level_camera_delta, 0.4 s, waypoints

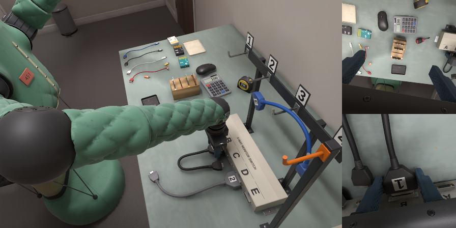R 73 745 476, 0 100 0, -24 0 97, 54. L 99 302 870, 0 100 0, 17 0 -99, 110. Camera 775, -9 74 66, 99 12 0

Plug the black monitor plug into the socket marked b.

R511499503500500500487 L499499499500500500500
